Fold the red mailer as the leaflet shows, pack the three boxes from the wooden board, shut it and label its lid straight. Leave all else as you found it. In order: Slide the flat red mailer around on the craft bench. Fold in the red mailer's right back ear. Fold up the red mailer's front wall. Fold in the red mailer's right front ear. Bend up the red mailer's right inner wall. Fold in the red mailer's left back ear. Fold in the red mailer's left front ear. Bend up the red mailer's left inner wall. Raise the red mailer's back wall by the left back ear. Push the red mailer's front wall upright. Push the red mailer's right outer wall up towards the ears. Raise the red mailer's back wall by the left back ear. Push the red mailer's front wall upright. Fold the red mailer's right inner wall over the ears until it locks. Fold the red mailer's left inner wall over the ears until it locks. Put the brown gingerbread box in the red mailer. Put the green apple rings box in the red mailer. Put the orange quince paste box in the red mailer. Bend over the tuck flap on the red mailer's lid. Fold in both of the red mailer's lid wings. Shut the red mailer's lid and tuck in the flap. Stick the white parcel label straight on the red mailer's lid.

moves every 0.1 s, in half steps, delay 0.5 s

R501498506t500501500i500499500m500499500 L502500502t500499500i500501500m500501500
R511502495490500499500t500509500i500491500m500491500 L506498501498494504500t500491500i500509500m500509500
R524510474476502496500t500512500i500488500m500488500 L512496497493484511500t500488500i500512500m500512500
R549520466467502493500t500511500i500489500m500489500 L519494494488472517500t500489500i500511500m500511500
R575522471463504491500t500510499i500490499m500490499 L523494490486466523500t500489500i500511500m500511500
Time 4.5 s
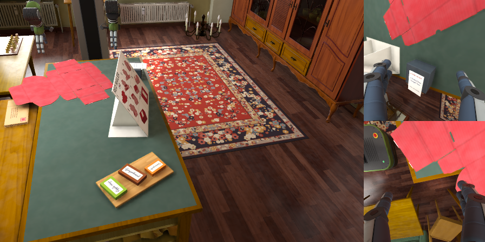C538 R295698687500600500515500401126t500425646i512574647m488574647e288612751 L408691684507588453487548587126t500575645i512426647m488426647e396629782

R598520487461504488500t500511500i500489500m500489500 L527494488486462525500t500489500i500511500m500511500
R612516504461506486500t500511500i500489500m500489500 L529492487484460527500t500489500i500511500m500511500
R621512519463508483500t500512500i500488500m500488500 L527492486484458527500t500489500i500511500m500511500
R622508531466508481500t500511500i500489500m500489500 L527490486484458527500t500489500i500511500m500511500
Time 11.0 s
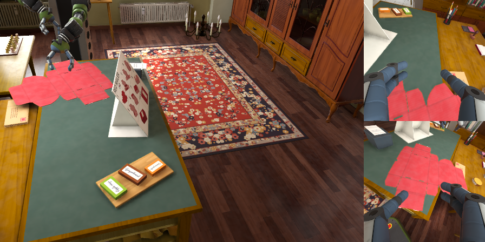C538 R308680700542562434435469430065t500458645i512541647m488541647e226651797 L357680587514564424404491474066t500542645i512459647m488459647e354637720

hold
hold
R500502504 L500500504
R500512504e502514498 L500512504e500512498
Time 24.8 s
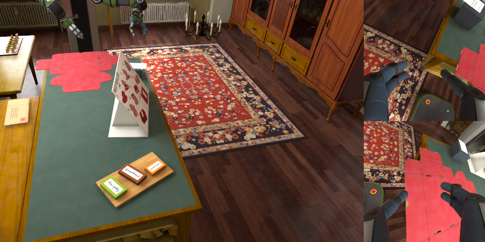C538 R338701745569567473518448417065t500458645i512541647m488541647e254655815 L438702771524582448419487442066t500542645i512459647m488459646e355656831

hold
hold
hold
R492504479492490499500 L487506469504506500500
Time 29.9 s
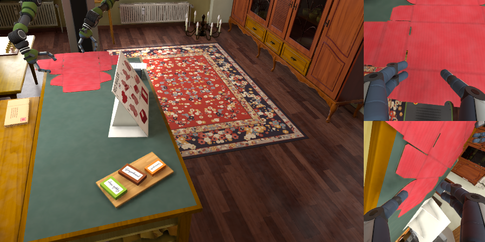C538 R312716660583554516532432566065t500458645i512541647m488541647e268641743 L352722733522582447404509474066t500542645i512459647m488459646e379654848

R538500526500490502500
R555500537500486500500
R562500542500486500500 Lt500501500
R564498544500486500500 L500500502
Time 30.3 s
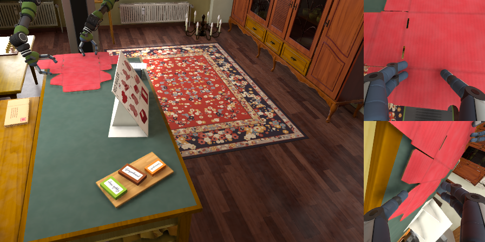C538 R312721661583554516532432566065t500458645i512541647m488541647e269639740 L352730733522582447404509474066t500542645i512459647m488459646e378655846

R560498542500486500500 L500498502
R543498532 L500488502
L500476500t500501501
L500464496
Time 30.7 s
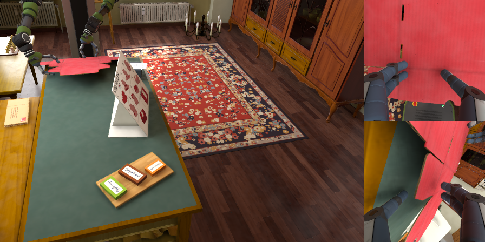C538 R316722664582555519530432567065t500458645i512541647m488541647e271640742 L352732733522582447404509474066t500542645i512459647m488459646e378655845

L503454486
L515444463t500499500
L530438438
L548448414
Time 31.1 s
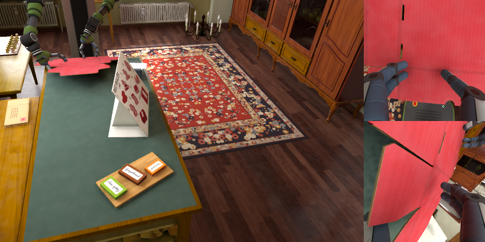C538 R326722670580555525524432569065t500458645i512541647m488541647e274642746 L352731733521582447404509474066t500542645i512459647m488459646e378655846

L561466399
L568484392
L568498394
L552520412
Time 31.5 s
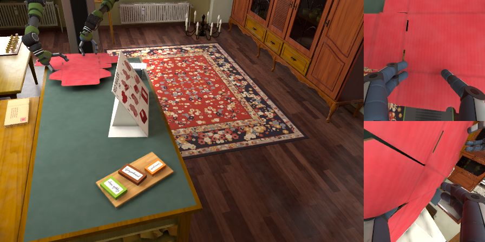C538 R327722671580554526524432569066t500458645i512541647m488541647e274642746 L353726731522582448404509474067t500543646i512459647m488459646e378655846

L536540435
L517550463
R500498504 L507550485
L502546496
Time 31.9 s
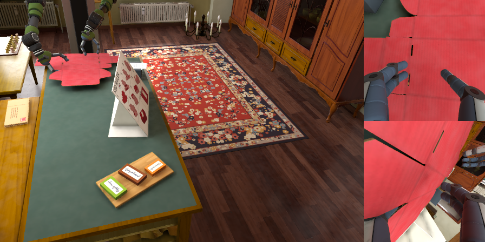C538 R327722671580554526524432569066t500458645i512541647m488541647e274642746 L362719714521582448404509474066t500542646i512459647m488459646e373657831

L502544502
L502538504t500501500
hold
Rt500504500 L503532506t500503501
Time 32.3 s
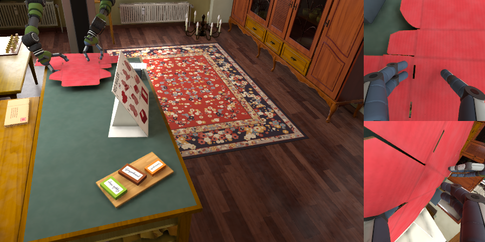C538 R327722670580554526524432569066t500458645i512541647m488541647e274642746 L368725704522582448404509474066t500542646i512459647m488459646e373657821

hold
Rt500505500 Lt500504501
Rt500505500 Lm500501502
R502498498t500506500 Lt500505501
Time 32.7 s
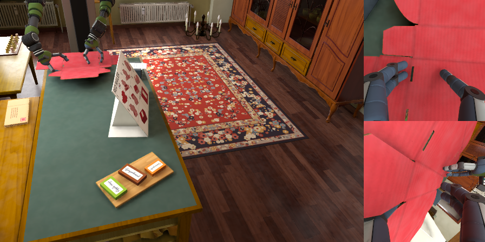C538 R327722671580554526524432569068t500455645i512541647m488541647e274642745 L368728703521581446404507474065t500540645i512459647m488459646e373657820

R508492503500510504500 Lt500505502
R514486505501520506500t500506500 Lm500501502
R519478512501532506500 Lt500505502m500501502
R521474516500536504500t500506500 Lt500506502
R514468523496530496500 Lt500507501
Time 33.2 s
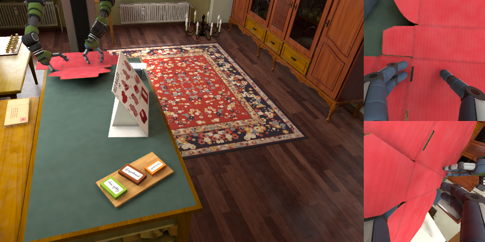C538 R327722671580554526524432569067t500456646i512541647m488541647e275642745 L368728703521581446404508474065t500540645i512459647m488459646e373657820

R506466527493516485500t500507500
R497466532488504475500 Lt500508501m500502502
R491468533485494466500 Lt500508501
R487472537483490462500t500508499 Lt500508501
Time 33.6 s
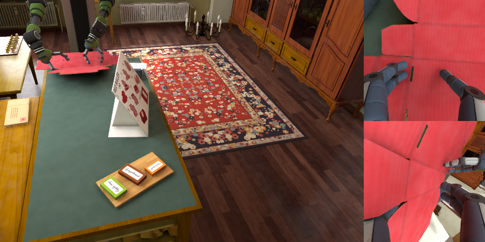C538 R328719672581556515534432565067t500456646i512541647m488541647e274647754 L368728703521581446404507474064t500540645i512459647m488458646e373657820

R484474539482488460500 Lt500509501
R482476545483490464500t500508499
R481480551485492470500t500507500
R483488557490496481500 Lt500509501
